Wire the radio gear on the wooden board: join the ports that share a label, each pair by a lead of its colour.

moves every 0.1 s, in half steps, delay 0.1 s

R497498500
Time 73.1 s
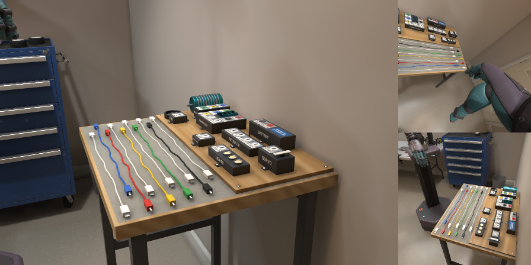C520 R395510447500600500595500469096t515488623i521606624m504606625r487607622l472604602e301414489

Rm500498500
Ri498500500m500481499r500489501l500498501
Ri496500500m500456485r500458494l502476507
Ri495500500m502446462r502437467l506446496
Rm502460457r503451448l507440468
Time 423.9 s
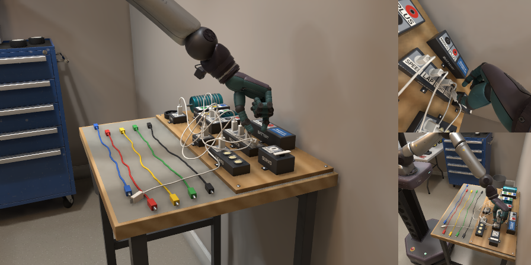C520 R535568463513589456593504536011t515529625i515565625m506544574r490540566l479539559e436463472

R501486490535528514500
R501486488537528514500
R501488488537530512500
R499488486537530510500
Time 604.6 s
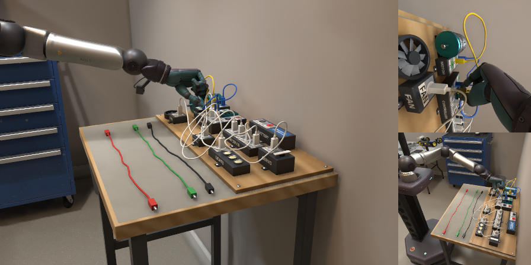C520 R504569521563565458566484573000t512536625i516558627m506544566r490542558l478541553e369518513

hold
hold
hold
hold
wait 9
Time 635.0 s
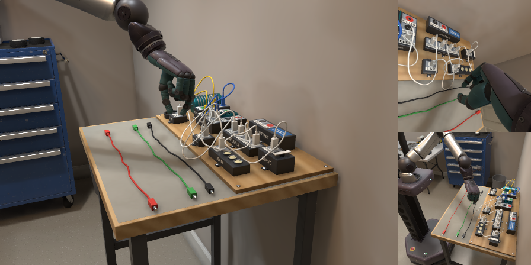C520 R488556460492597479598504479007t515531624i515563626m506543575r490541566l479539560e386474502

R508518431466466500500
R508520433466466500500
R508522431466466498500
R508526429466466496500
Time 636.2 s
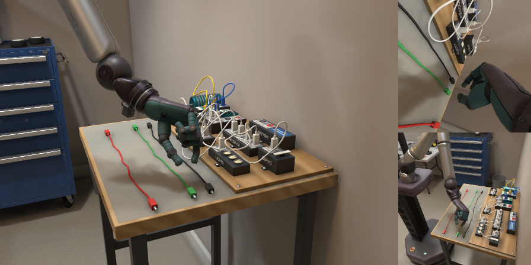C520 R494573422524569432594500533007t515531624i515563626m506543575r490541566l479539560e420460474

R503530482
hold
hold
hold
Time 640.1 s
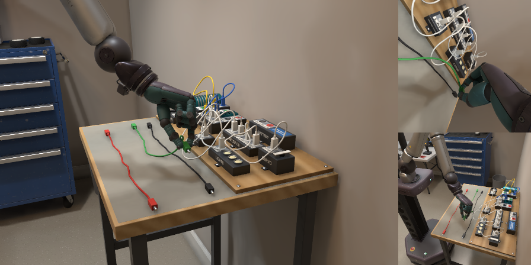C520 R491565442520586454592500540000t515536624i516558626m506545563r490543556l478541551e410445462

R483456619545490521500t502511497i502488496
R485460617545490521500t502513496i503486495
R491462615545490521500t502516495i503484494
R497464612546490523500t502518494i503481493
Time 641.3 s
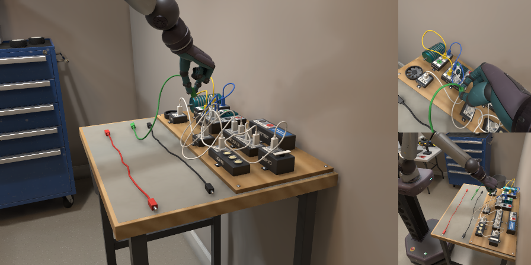C520 R498552498485596522584501555000t513537624i517558626m506545563r490543556l478541551e423445435

R608514588542492528500t506522491
R608532588540492526500
R593550580533494522500
R570566570527494518500
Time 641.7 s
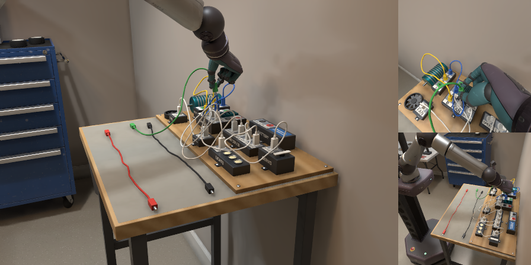C520 R514553514469586541580501559000t515537624i517557626m506545563r490543556l478541551e441462435

R545568553521496513500
R522562539513498509500
R509546523
R503526512t504516494i502483493
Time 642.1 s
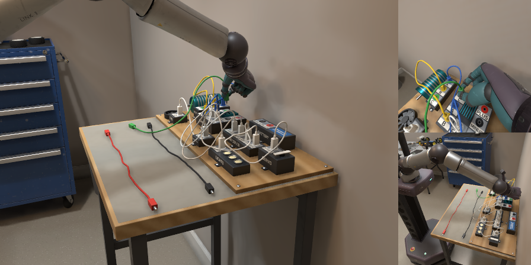C520 R522564523461578549579501562000t515537624i517557626m506545563r490543556l478541551e453485440

Rt504510497i501489496
hold
Rt502511496
hold
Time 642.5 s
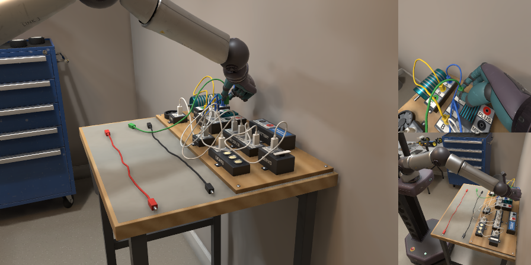C520 R522566524461578549579500561001t518536625i516558626m506545563r490543556l478541551e453486441

hold
R498500498
Rt500512497
hold
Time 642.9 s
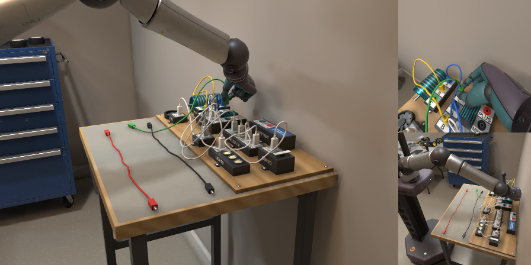C520 R522566524461578549579500561001t517536624i516558626m506545563r490543556l478541551e453487441

hold
hold
hold
hold
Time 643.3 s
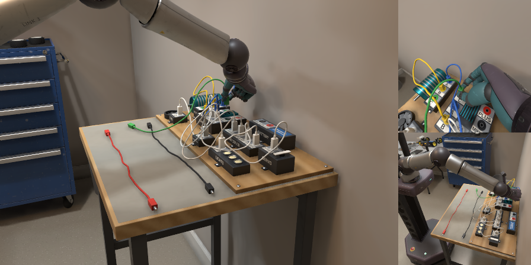C520 R522566524461578549579500561000t517536625i516558626m506545563r490543556l478541551e453487441

hold
R498504498504500496500
R498510498505500492500
R498514498505500492500t500511496
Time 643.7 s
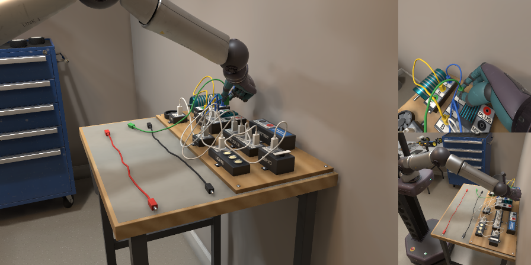C520 R522566524462578550579499561000t517536625i516558626m506545563r490543556l478541551e454487441

R500514498
R498512498504500496500
R498512498
R498510496504500496500
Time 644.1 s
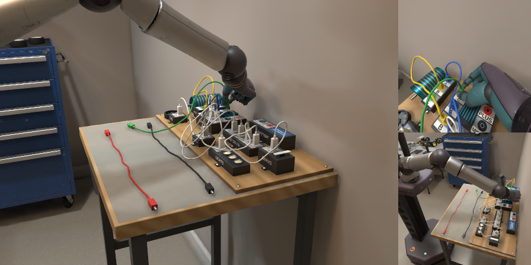C520 R522569524465578552579495561000t516536624i516558626m506545563r490543556l478541551e454488438

R496508496504500496500
R496508496t500514495i503486495
Rt500516494i503484494
Rt500518493i503482493
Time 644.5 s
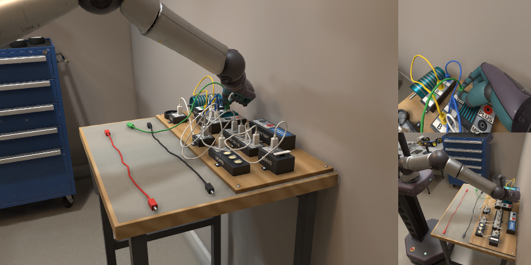C520 R522569524466578553579492561000t517536624i517558626m506545563r490543556l478541551e455489436

Rt500520493i503479492
Rt500521491i503477490
Rt500522491i500476489
Rt501522491i498476489
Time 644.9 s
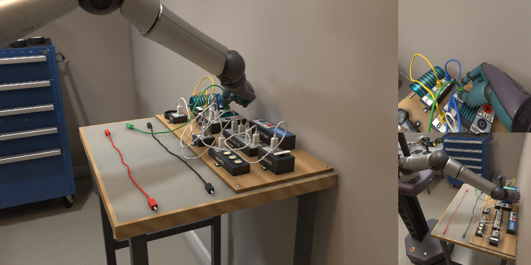C520 R522570524466578553579492561000t516537624i521558626m506545563r490543556l478541551e455489436

hold
hold
hold
hold
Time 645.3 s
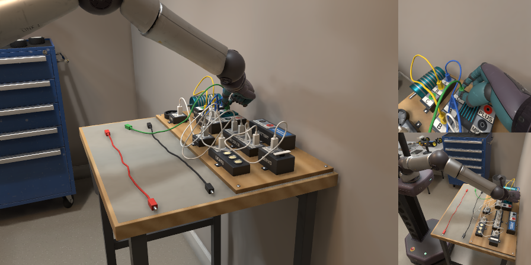C520 R522570524466577553579492561000t514537624i516558626m506545563r490543556l478541551e455489436

Rt504522491i504476489
R498504498500500498500t505525490i505474488
R496506498502502496500t505527488i505472486
R494508496506502494500i504471486
R492514496507496492500
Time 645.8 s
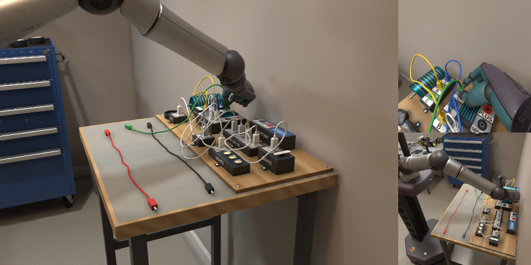C520 R522570524467578554579491561000t516537624i517558626m506545563r490543556l478541551e455489436

R494518494509490487500
R492522496509500487500
R490522497507512490500
R490522497506510494500
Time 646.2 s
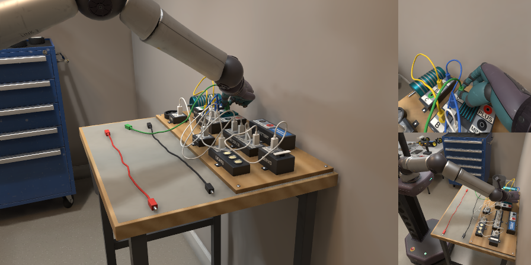C520 R522570524471577557577483562000t518537624i516558626m506545563r490543556l478541551e456492431

R492518496502500496500
Rt500526488
hold
hold
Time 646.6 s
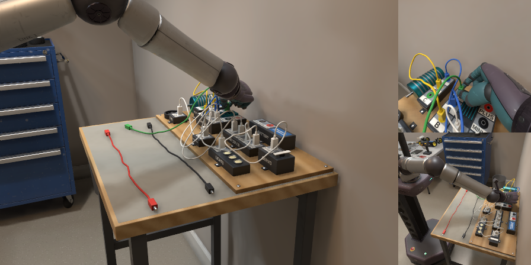C520 R522571523475576560578479559000t519538624i516558626m506545563r490543556l478541551e457494427

Rt499525489i506470485
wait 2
R496516500
R498518502500498500500t498524489i506469485
hold
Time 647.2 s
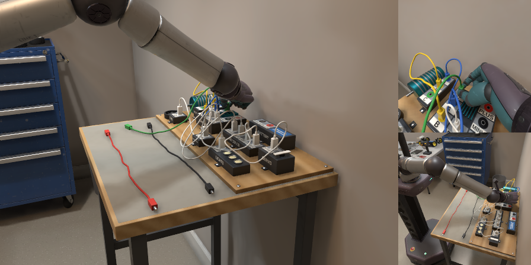C520 R522572523475576560578479559000t519539623i516559626m506545563r490543556l478541551e457494427

hold
hold
R496516498496500502500t496524490
R498516498
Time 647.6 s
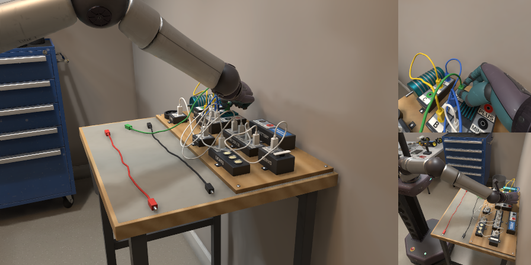C520 R522572524475575561577478560000t519539623i516559626m506545563r490543556l478541551e457495427

R496516500
R492516504496500502500
R494514504493500508500
R496510504487500515500
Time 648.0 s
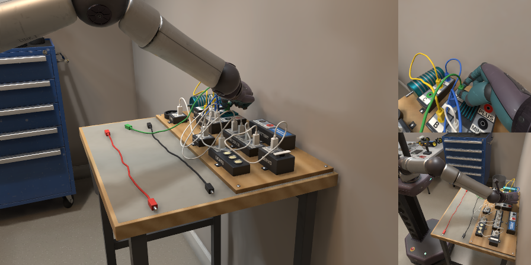C520 R522572524474576560577479560000t519539624i516559626m506545563r490543556l478541551e457494428

R500506502483500519500t495524489i506469484
R500502502483500521500t496518492i504476489
R500502500487500515500t499507498i501492498
Rt501500500i499502500
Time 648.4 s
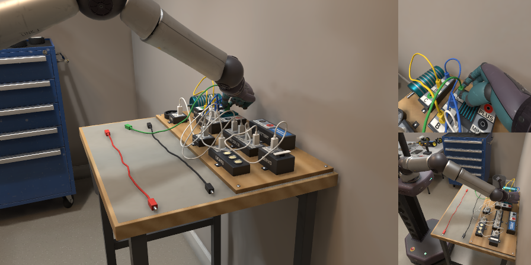C520 R522571524467577555579490561000t518537624i517558626m506545563r490543556l478541551e456491435

Rt501498500i498504500
Rt500497500i499505500
Rt498494499i499505499m500498503r500498504l500500503
Rt497495500i499503500m500499504l500499503
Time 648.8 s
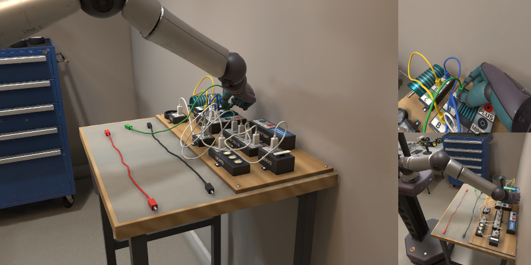C520 R522572524464577552579495561004t519535624i516562626m506545563r490543556l478541551e455491438

Ri500501500m500499507r500498507l501498506
R500494498i500499500m500501505r500499504l500499503
R505482490t499500500m500500503r500500504
R513464481m500500502r500500502l500500502
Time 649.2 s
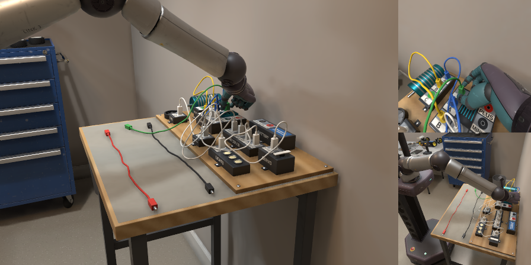C520 R522572524464577552579495561010t516530624i515565626m507544569r490541562l479540556e455491438

R516434471m500500502r500500502
R510412463500500502500i500498499m500500504r500499502l501499503
R477406459i500499500m500500502
R439416458i500499500m500500502
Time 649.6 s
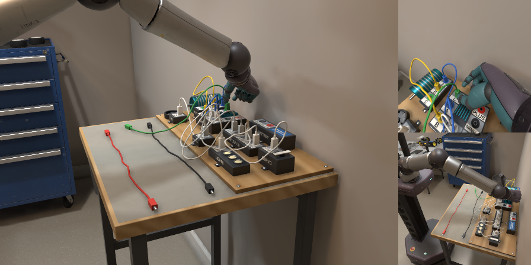C520 R524564520464577552579495561009t515530624i515564625m507544572r490541565l478539558e454486436

R401440460500498502500e451396447
R379462459
R367482462500496502500
R363492462500496504500
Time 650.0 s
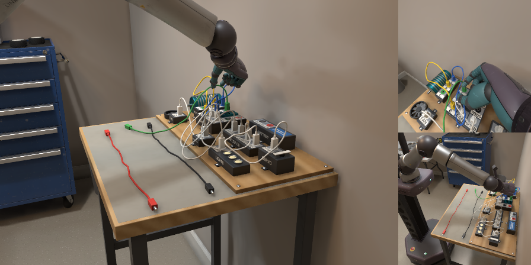C520 R509552513464577552579496561008t515530624i515563625m507543574r490540566l479539559e445466425

R364500464
R364506468498496504500
R362514472
R362522478
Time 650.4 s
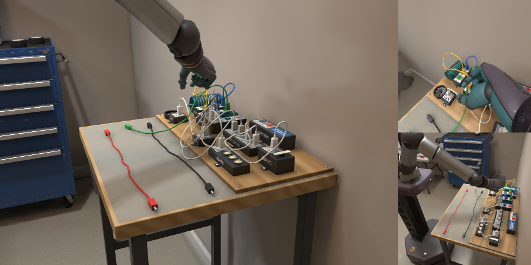C520 R490552508462576552578497562008t515530624i515563625m507543574r490540566l479539559e439460417

R367536486500496504500
R374552498
R386572509
R401584518500498502500
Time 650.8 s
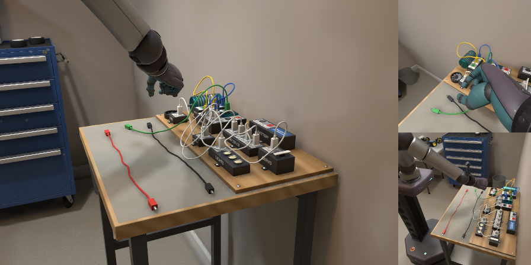C520 R469557506460576551577498563008t515530624i515563625m507543574r490540566l479539559e437460405

R423584523500498502500
R443578522
R463566518
R477552513
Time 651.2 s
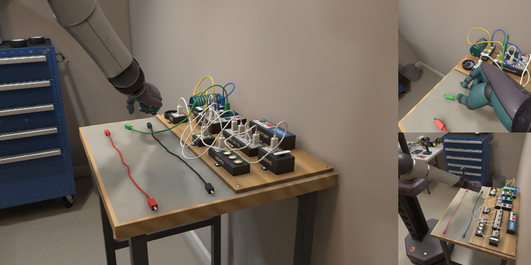C520 R455571509458575551577499564008t515530624i515563625m507543574r490540566l479539559e446483392

R489532509
R494516504
hold
hold
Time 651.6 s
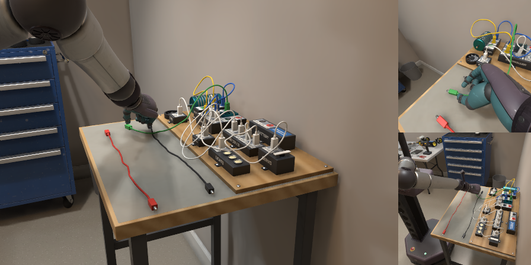C520 R452578511458575551577499564008t515530624i515563625m507543574r490540566l479539559e449496389

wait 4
R498500500
hold
hold
hold
R489508513498500500500e508524504
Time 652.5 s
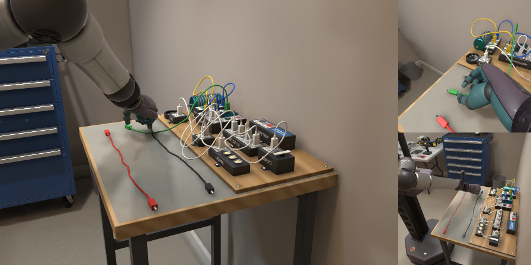C520 R452578511458575551577499564008t515530624i515563625m507543574r490540566l479539559e449496389

R479518523e512548507
R476526528e514566505
R481528521e510566503
R487524513e508548502
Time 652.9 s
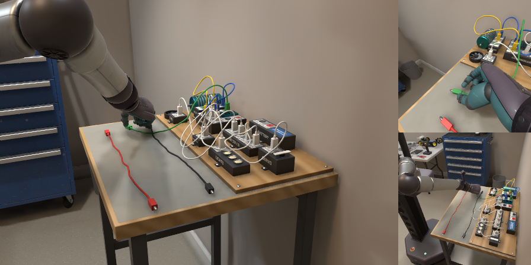C520 R450581514458576550577500564008t515530624i515563625m507543574r490540566l479539559e451502390

R492518506e504536500
R496512502e502520500
Re500512500
hold
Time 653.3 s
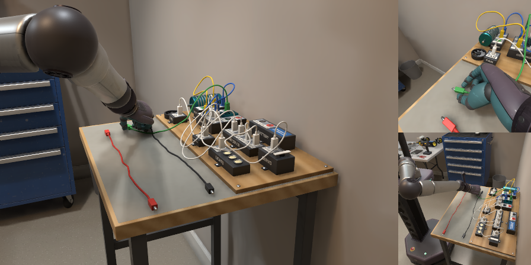C520 R449584515458576550577500564008t516530624i515563625m507543574r490540566l479539559e452509390

Rt499504500i500495500
hold
Rt499505500i500494500
R496502498500500502500t499505500i501493500
